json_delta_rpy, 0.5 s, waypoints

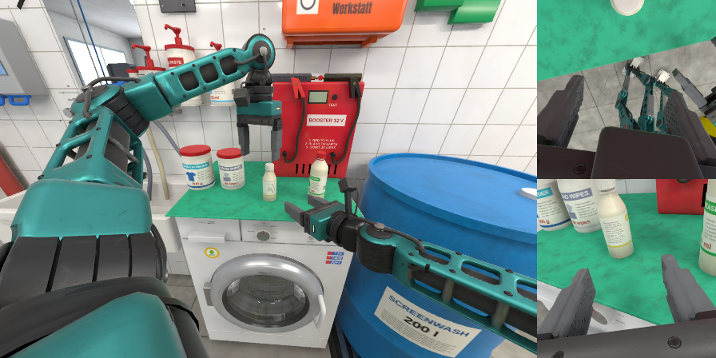R 428 310 69, 23 96 -17, 97 -23 0, 65. L 378 415 196, 0 0 -100, 34 -94 0, 80. Camera 101 69 338, 59 67 -44, 75 -66 0

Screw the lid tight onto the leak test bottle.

{"done": true}
